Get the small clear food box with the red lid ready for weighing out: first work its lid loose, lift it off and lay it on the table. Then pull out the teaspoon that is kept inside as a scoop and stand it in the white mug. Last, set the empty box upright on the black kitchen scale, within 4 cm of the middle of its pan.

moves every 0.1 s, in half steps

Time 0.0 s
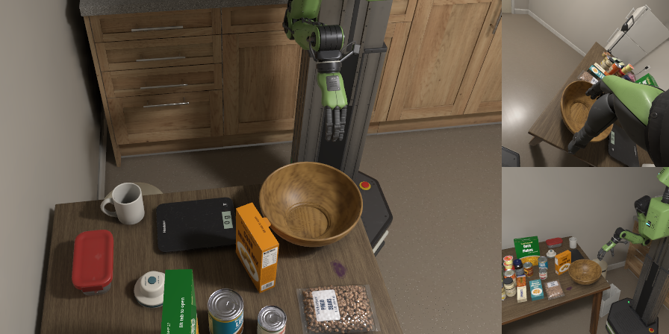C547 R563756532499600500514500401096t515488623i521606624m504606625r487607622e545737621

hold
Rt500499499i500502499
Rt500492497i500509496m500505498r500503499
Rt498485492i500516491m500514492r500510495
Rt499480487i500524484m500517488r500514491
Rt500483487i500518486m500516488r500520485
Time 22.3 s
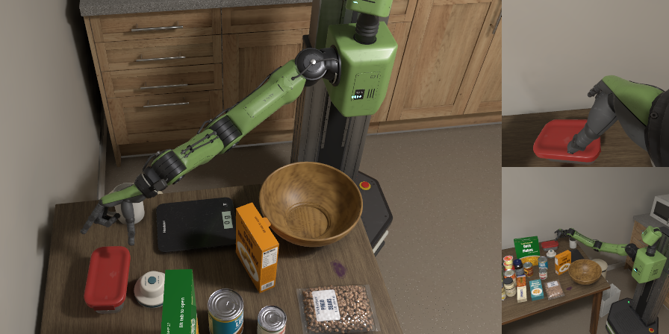C547 R422782454477572434403482514072t516488623i515605624m506544578r490540571e488781544

Rr500500495
R500502502499500502500t499507501i499496501
R504506507493502506500
R509514512488504509500t500506501i500496501
R517522518483504513500i500496501
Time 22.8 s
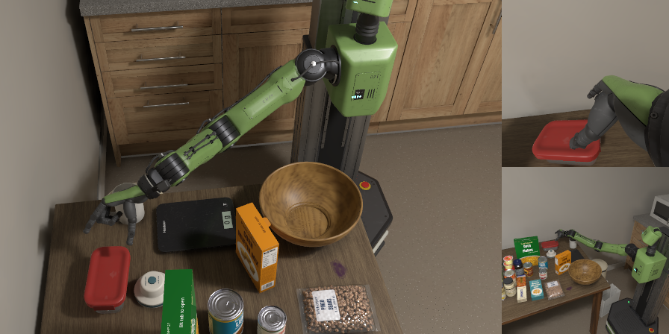C547 R422783455474568431404479516063t515495624i515601625m506543574r490540566e486784548

R521528526479502514500
R521532528478500510500
R519534526477496506500
R516538521475492500500
R510544516476490496500
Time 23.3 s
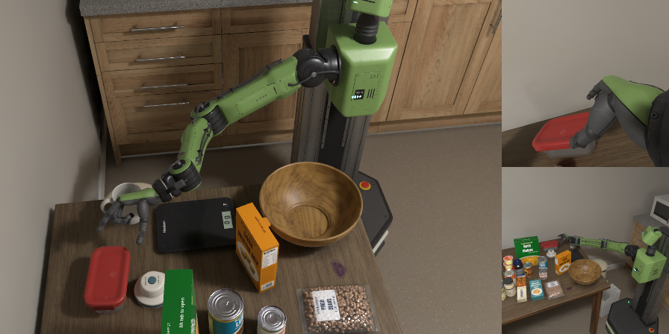C547 R427791462470550418405475520061t516495624i515598626m506543574r490540566e476786568

R504554509481490490500
R497562503488492486500
R490566494497494488500
R487562489504496491500
R488550486504498493500
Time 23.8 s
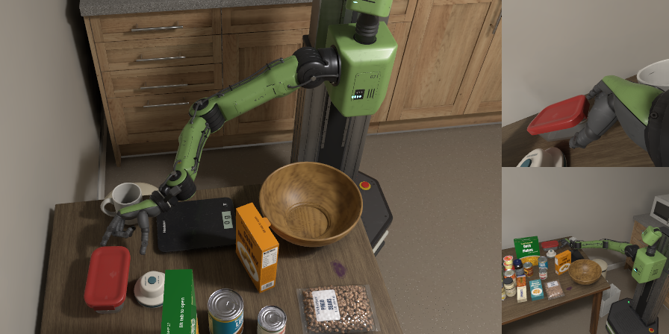C547 R426804462480545413402486515061t516495624i515598626m506543574r490540566e476789572

R491534490
Ri500499500
R500504500500500500500
R502500500
hold
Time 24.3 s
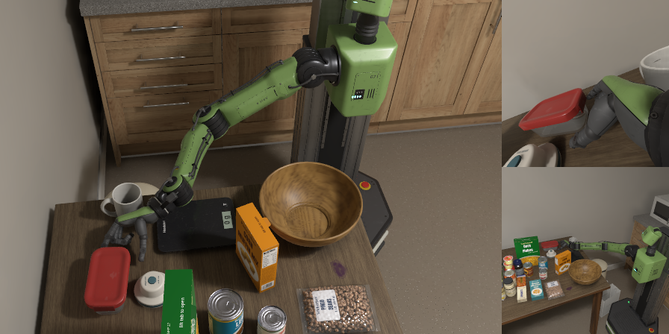C547 R425810460482547413402488514060t516495624i515598626m506543574r490540566e478792570

hold
hold
R492506492502500500500
R483512484
R481518474501498498500
R481518472501498498500
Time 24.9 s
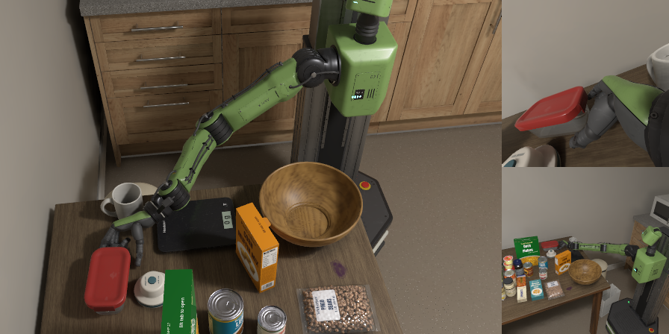C547 R422813457483548414401489513060t516495624i515598626m506543574r490540566e481795564

R491512471501498498500
R501504471501498498500
R504500476
R504498483
R502498491500500500500
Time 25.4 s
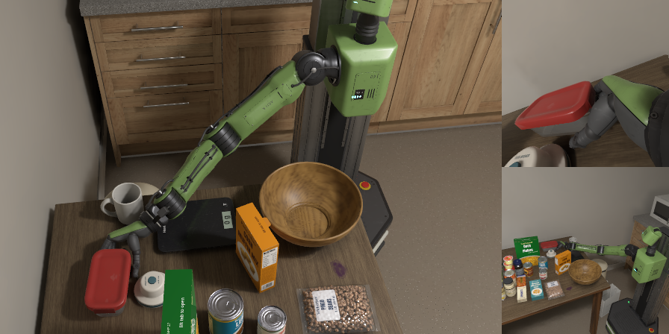C547 R422815450486549414401491511060t516495624i515598626m506543574r490540566e487796555

hold
hold
Rt499506501i500496500
Rt499514501i500489500
Ri500489500
Rt500501500i500501500
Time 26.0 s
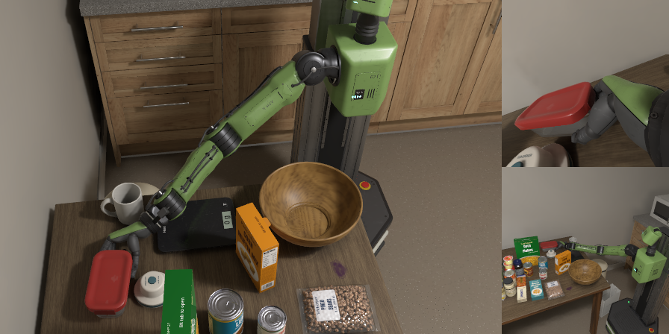C547 R422815450486549414401491511048t515504625i514591625m506543574r490540566e487796554

Rt501508500i501491501m500500499r500500498
Rt501525499i502473500m501500497r500500497
Rt503542494i504457494
Rt503541493m500500497r500500497
Rt503541490i504462490m500500497r500500497
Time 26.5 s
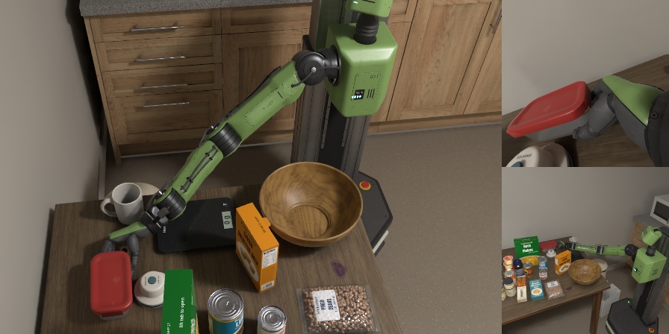C547 R422815450486549414401491511040t515509625i516584627m507543571r490540563e487796554

Rm500500497
Ri503461490m500500497r500500497
Rm500500497
Rt503535493i503465493m500500497r500501497
Rt502527496i503473496m500500497r500501497
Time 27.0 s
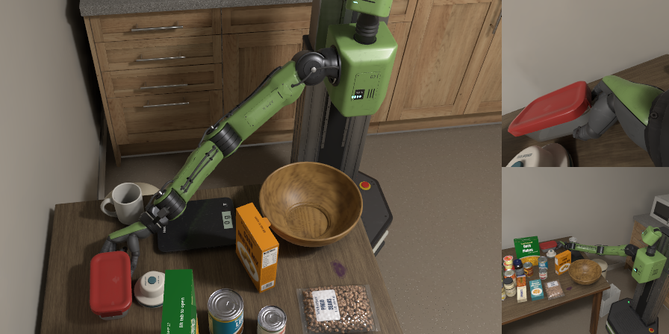C547 R422815450486549414401491511039t515510625i514585626m506543566r490540559e487796554

R502498500504502501500t501518498i502482498m500500497
R501498498508504500500t501509499i501491499m500500497r500501498
R501496496512506499500t501506500i501494500m500501498
R501496496516506498500t501508500i502492500r500502499
R501496498520506497500t500512500i501488500
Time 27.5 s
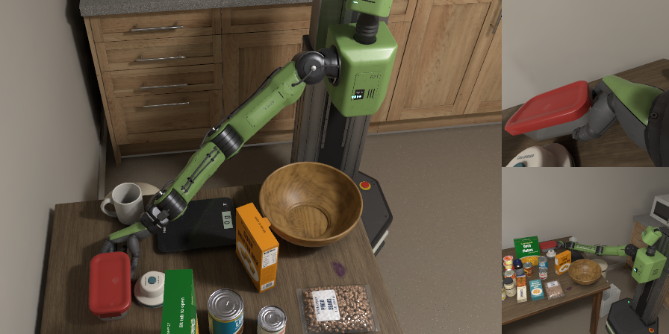C547 R422815449484557419401491513041t515509625i515586626m506544563r490542556e489795550

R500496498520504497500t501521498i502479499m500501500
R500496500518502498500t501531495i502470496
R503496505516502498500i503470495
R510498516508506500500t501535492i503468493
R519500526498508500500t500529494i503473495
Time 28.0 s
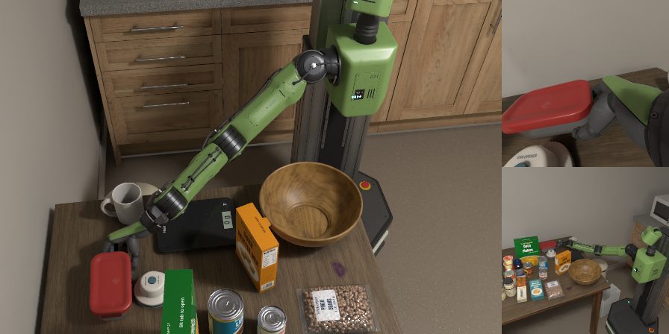C547 R423814451482568428402491516039t516510625i515583626m506545563r490543556e491792547

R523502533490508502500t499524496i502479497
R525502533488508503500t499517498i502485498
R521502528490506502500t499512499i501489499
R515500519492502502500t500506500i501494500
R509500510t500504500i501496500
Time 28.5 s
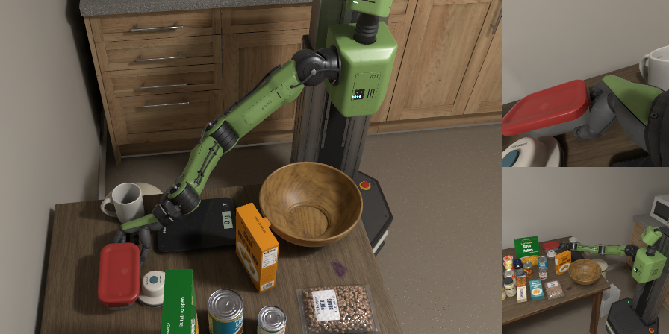C547 R428815458477561424403491523037t515512625i515582625m506545563r490543556e485797560

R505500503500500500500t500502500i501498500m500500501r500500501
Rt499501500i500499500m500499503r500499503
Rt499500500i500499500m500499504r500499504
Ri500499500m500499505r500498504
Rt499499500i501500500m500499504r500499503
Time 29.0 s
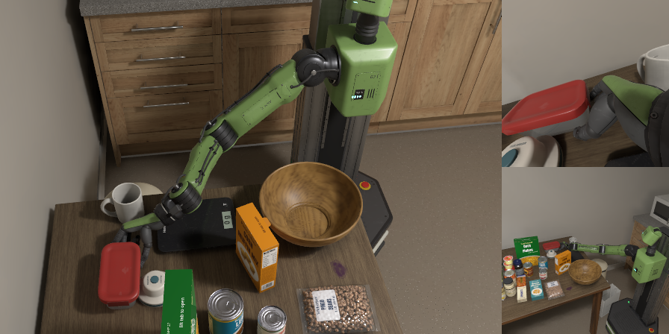C547 R428815459477561424403491523038t515511625i515584626m506544567r490542559e485797560

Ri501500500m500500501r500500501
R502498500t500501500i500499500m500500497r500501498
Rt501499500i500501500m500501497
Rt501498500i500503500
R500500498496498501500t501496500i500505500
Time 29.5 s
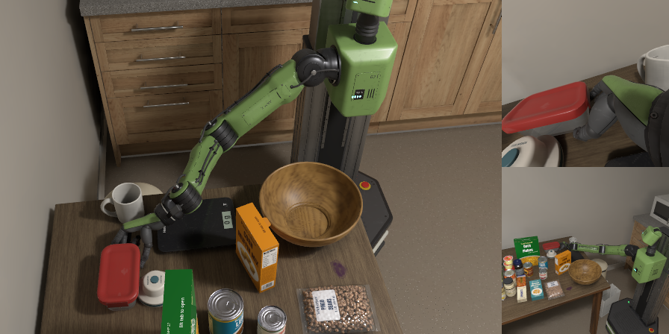C547 R428815459477561424403491523040t515510625i515585626m506544566r490542559e485797560

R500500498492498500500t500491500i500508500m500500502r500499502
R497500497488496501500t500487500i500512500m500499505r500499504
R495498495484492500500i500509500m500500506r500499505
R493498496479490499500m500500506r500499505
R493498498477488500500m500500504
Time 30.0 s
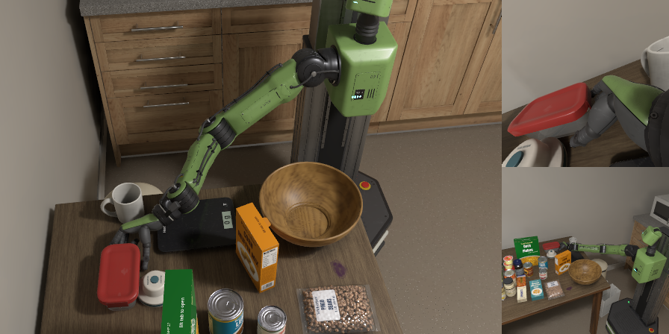C547 R428814457481551416402494518060t515496625i515598626m506544572r490541563e483797563

R492498500479488499500t500499500
R492498502481486499500r500500501
R492498502485488498500r500500501
R496500499489490499500
R498500499494494500500
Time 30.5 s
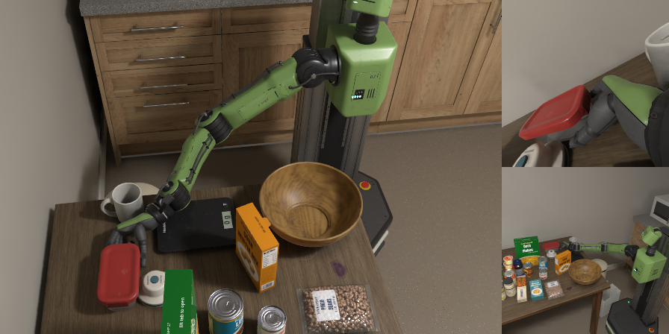C547 R426813457492537408400498508061t515495625i515598626m506544574r490540566e480795568

R498500500
hold
hold
hold
R502498491
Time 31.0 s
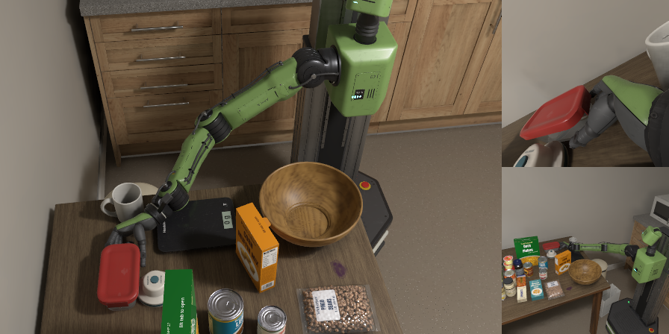C547 R426813457493536407400498507061t515495625i515598626m506544574r490540566e480795568

R502498483
R503500479498498500500
R502500483
R501500489m500500501
hold
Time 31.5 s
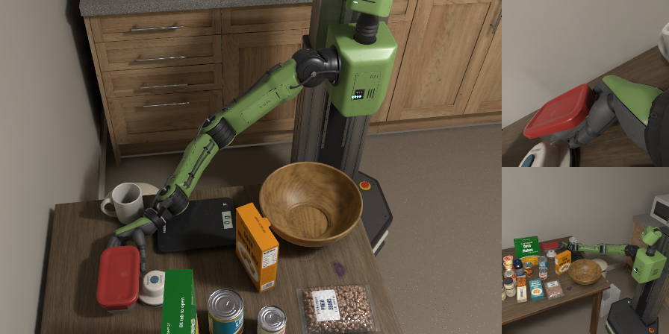C547 R426813452494536407400498506061t515495625i515598626m506544574r490540566e483797564

R500500500
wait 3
Rt500507500i500492500
Rt500511500i500489500
Ri500490500
Ri500502500
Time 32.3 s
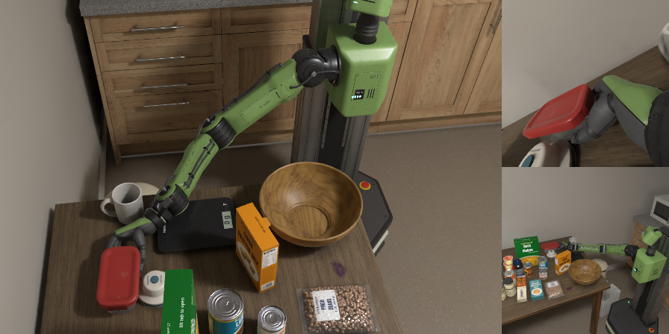C547 R426813453494536407400498506050t515502625i515591625m506544575r490540566e483797563

Rt501513501i501486501m500500498r500500499
Rt501530499i502469498m500500497r500500497
Rt503541494i504454492
Rt502542494m500500497r500500497
Rt503543493i504457491m500500497r500500497
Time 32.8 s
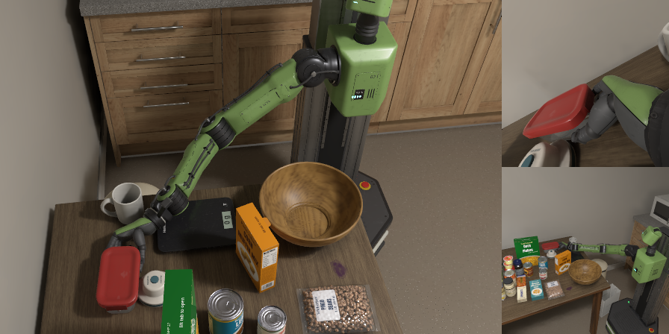C547 R426813453494536407400498506047t515504625i516589626m506544571r490540563e483797563

Rm500500497
Ri502458491m500500497r500500497
Rt503544492m500500497r500501497
hold
R502498500502502500500m500500497r500501497
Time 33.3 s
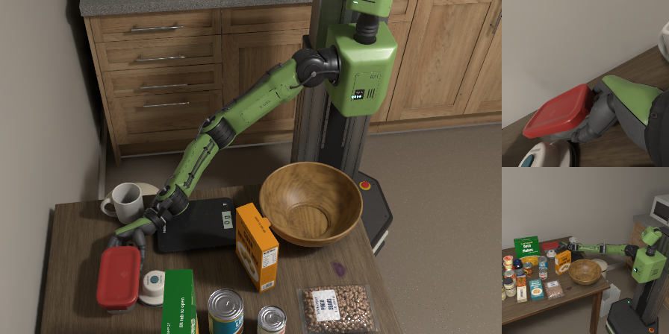C547 R426813453494536407400498506047t515504625i516588626m506544567r490541559e483797563

R502498500504504499500
R502498500506506500500
R501496498510510500500t504544492m500501498r500501499
R501496498512512499500
R501496498514512499500
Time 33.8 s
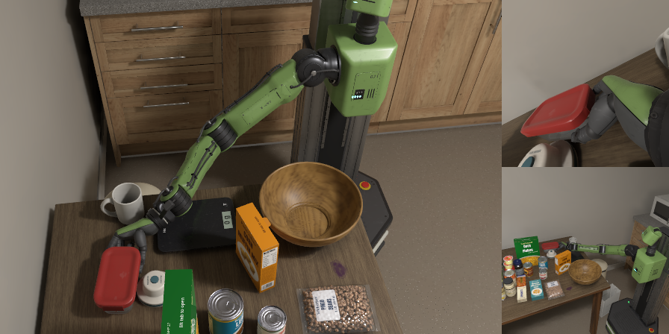C547 R426813452487542410401498513048t516503625i516588626m506545564r490542556e484797561

R501496498516512498500
R500496498518512498500
R498496499518510498500
R498496500518508498500
R499496502517508496500
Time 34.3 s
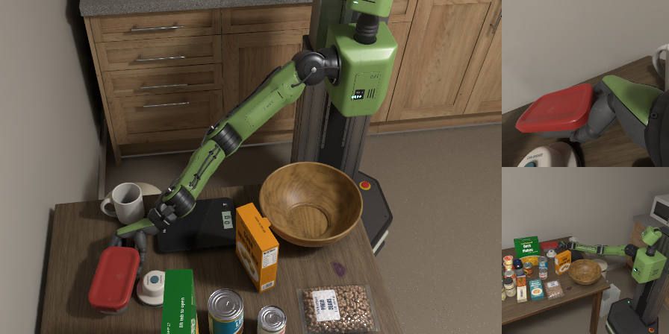C547 R426813452481556419402498522048t518503625i517588626m506545563r490542556e488796554

R497496505519508495500t499544492r500501500
R495498505519506495500
R498498507517504496500
R498498509516504496500
R500498506512502497500
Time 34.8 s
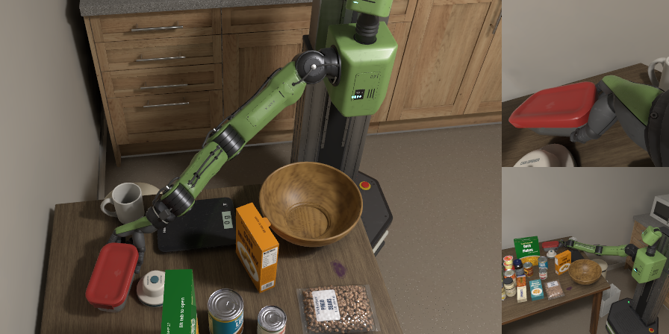C547 R426813453480567429403498526048t517504625i517588626m506545563r490543556e490793548

R499498504508502498500
hold
hold
R500502502
hold
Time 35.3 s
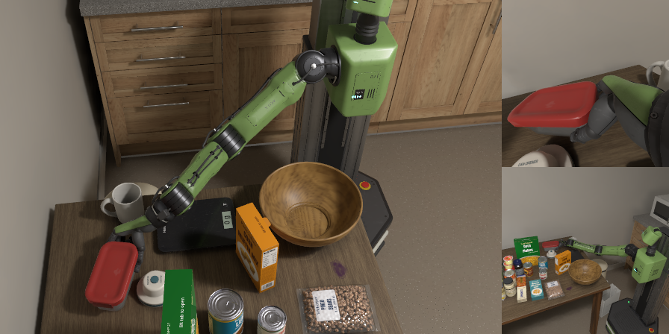C547 R425812454480570431404498526048t517504625i517588626m506545563r490543556e490793547

Rt499523499i500478499
Rt499500500i500499500
Rt500499500i500501500
Rt500498500i500503500
Rt500497500i500503500
Rt500495500i500506500m500500502r500499502
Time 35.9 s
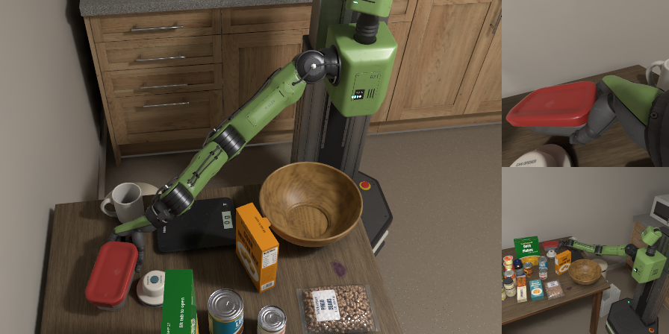C547 R425813455480570432404498527053t517500625i517592626m506545563r490543556e490793547

Rt499495500i499506500m500499506r500498506
Rm500500506r500497507
Rt499499500m500499508r500498507
Rt499500500m500500506
Ri499500499r500500503
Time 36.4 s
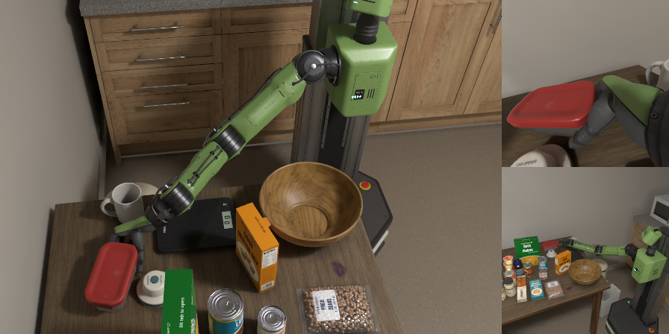C547 R425813455480570432404498527061t516495625i516598626m506544572r490540564e490793547

Rm500500502
R501498506500502502500
R505496519501504504500i500501500m500500501
R505488530503506505500
R506476532504508507500
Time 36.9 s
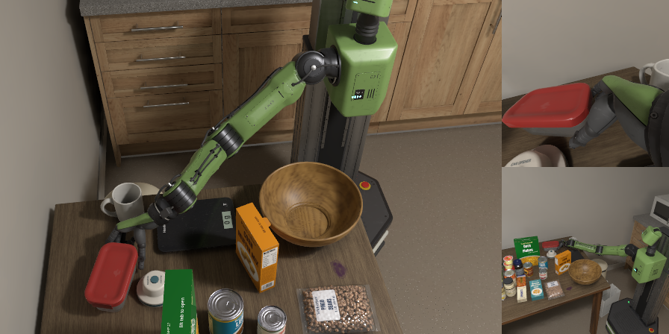C547 R426812458476571433404495529061t515495625i515598625m506544574r490540566e488794551

R505456530502508508500
R506438523503508505500
R503428512507504502500
R503426497511498495500
R499436486516492490500
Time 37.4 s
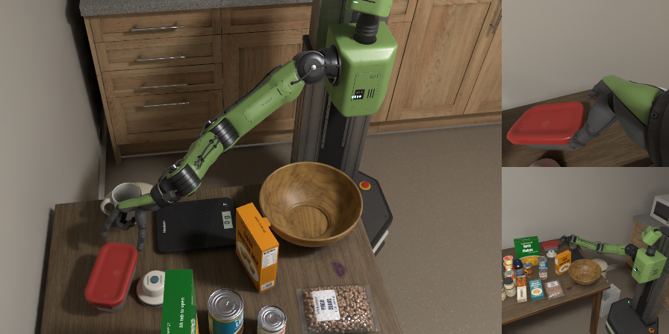C547 R427796463472573438406491533061t515495625i515598625m506544574r490540566e486789551

R490450478519484487500
R488466476516482488500
R491478480510484491500
R497490486505488497500
R499496494502494500500
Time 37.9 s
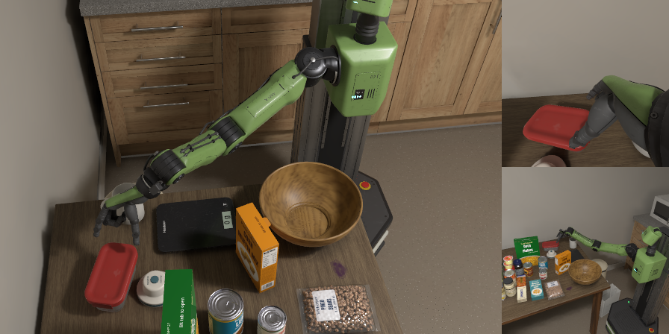C547 R425788458486582445402496519061t515495625i515598625m506544574r490540566e490778540

hold
hold
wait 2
Rt500499499i500502499
Rt500492498i501510496m499503511r500500506
Rt497481493i503521490m498527535r498509529
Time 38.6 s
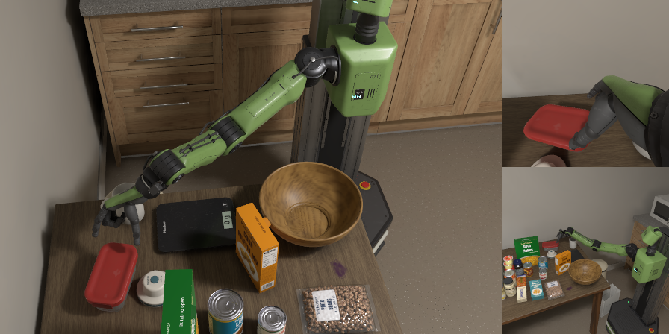C547 R425788457487582445402496518064t515494624i515601624m506544576r490540567e490778540

Rt500473486i505526486m498565539r497547548
Rt500477484i505522485m499579522r494576538
Rt499486488m500559502r498575514
Rt500494493m500528493r502550492
Rm500512495r503519492
